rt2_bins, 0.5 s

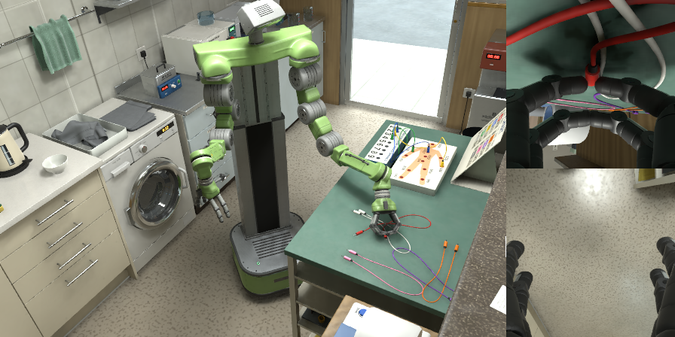R 397 -342 911, -2 3 -100, 87 48 0, 126, tips 18 -74 147, 18 74 147, -18 74 147, -18 -74 147. L 709 283 821, 69 -21 -69, 29 96 0, 6, tips 18 11 132, 18 -11 131, -18 -5 130, -18 5 130. Base. Camera 1850 -468 2111, -80 17 -57, 27 96 -9

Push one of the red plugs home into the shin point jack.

0 128 128 128 128 128 128 0 128 128 128 128 128 128 128 128 128 128 128 128 128 128 124 128 128 128 237 128 139 133 128 115 136 128 116 135 128 139 134 128 128 128
